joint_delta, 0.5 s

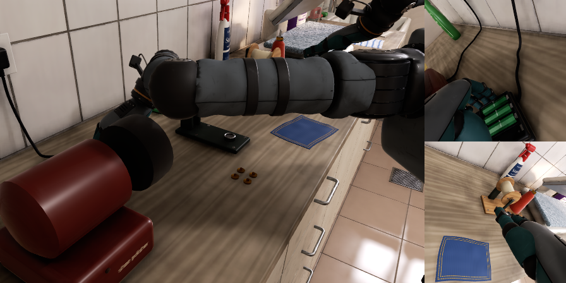R joints 120 13 -92 121 -101 86 -76, 354 54 177, 2 1 -100, 99 12 2, 29, tips 56 104 74, 27 141 100, 4 153 102, -18 145 97, -39 121 88. L joints 79 88 -91 95 55 -95 124, 329 551 27, 7 3 -100, 39 -92 -1, 76, tips 16 -2 125, 21 -93 126, 4 -93 125, -12 -93 121, -28 -90 109. Torso joints 717. Camera -345 529 449, 83 -23 -50, -24 -97 5

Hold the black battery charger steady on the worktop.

R403368409585269440595501t500500500i500503496m501499500r500500500l500502497 L495436515495561391663485t500481499i500511500m500507500r500504500l500501500
